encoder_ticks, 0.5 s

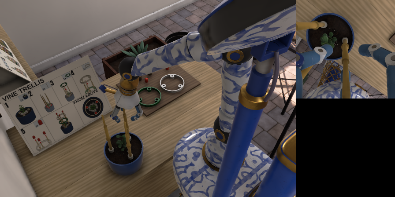R joints 0 1 38 120 -2 48 122, 366 232 257, 16 10 -98, 14 -99 -8, 48, tips 0 -32 147, 28 16 147, -28 16 147. Torso joints 592. Base. Camera -258 543 1101, 56 -38 -74, -60 -80 -5
2045,2059,2477,3416,2027,2597,3431,48,0,-32,147,28,16,147,-28,16,147,592,0,0,2048

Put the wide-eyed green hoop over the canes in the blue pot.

2050,2021,2467,3354,2060,2689,3399,48,0,-33,147,28,16,147,-28,16,147,592,0,0,2048
